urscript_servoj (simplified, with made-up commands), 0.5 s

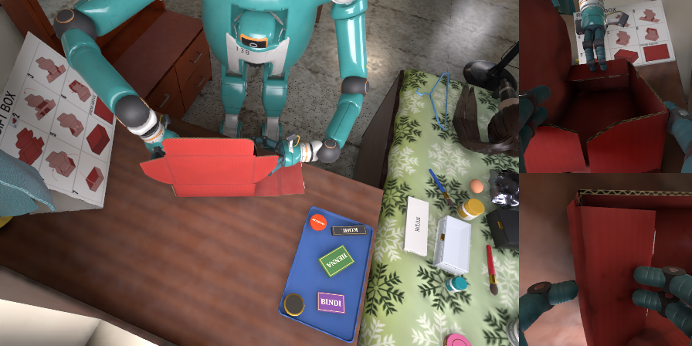R joints 74 64 -57 94 94 -73 -53, 512 -196 59, -3 33 -94, -8 94 34, 49, tips 0 -33 130, 12 33 131, -12 32 131. L joints 36 25 -19 87 113 -58 -5, 477 -2 73, 11 -99 -3, -98 -10 -19, 111, tips 0 64 146, 12 -62 147, -12 -67 145. Torso joints 433. Base. Camera 966 -8 796, -51 4 -86, -3 100 6
right: servoj([1.2904, 1.1202, -0.9999, 1.6416, 1.6492, -1.2766, -0.9244])
right: rq_move(157)
right: set_thumb([0.000, -0.033, 0.130])
right: set_index([0.012, 0.033, 0.131])
right: set_middle([-0.012, 0.032, 0.131])
left: servoj([0.6270, 0.4417, -0.3249, 1.5192, 1.9809, -1.0147, -0.0916])
left: rq_move(30)
left: set_thumb([0.000, 0.064, 0.146])
left: set_index([0.012, -0.062, 0.147])
left: set_middle([-0.012, -0.067, 0.145])
set_torso([0.433])
set_base([0.000, 0.000, 0.0000])

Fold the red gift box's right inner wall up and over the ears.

right: servoj([1.3085, 1.1117, -1.0170, 1.6515, 1.6108, -1.2932, -0.8878])
right: set_index([0.012, 0.032, 0.132])
left: servoj([0.6297, 0.4395, -0.3228, 1.5169, 1.9784, -1.0161, -0.0918])
left: rq_move(38)
left: set_middle([-0.012, -0.057, 0.148])
set_base([0.000, 0.000, -0.0002])
